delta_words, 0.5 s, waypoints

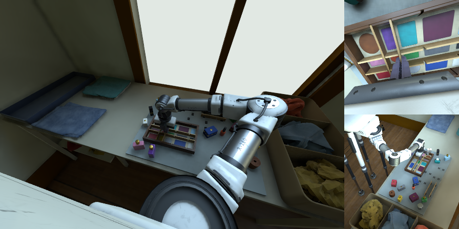R -37 576 393, 0 100 1, 96 0 -28, 3. Base. Camera 622, 0 74 68, 100 0 0

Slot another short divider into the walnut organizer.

R down 3 tipaway 0 open 13
